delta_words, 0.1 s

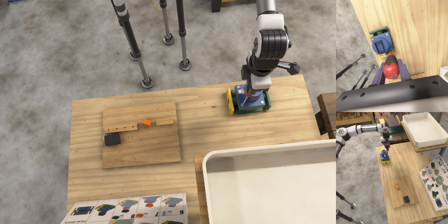R 197 758 349, 1 100 -1, 2 -1 -100, 31. Base. Camera 995, -9 94 33, 100 9 0

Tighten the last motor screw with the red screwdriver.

R right 0 ccw 31 close 10
